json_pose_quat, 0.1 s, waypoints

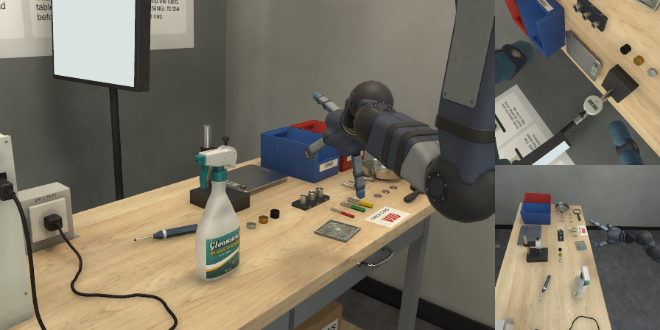R 368 -299 253, 59 -60 -54, 53 79 -30, 100, tips 0 -58 147, 115 0 129, 0 58 147, -115 0 129. Base. Camera -174 592 535, 64 -71 -31, -74 -67 2
{"arm": {"position": [0.368, -0.299, 0.253], "rotation": [0.403, 0.185, 0.857, -0.262], "gripper": 0.100, "thumb": [0.000, -0.058, 0.147], "index": [0.115, 0.000, 0.129], "middle": [0.000, 0.058, 0.147], "ring": [-0.115, 0.000, 0.129]}, "base": [0.000, 0.000, 0.000]}

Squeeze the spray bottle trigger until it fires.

{"arm": {"position": [0.368, -0.299, 0.254], "rotation": [0.403, 0.187, 0.857, -0.262], "gripper": 0.101, "index": [0.115, 0.000, 0.128], "ring": [-0.115, 0.000, 0.128]}, "base": [-0.020, 0.003, 0.107]}
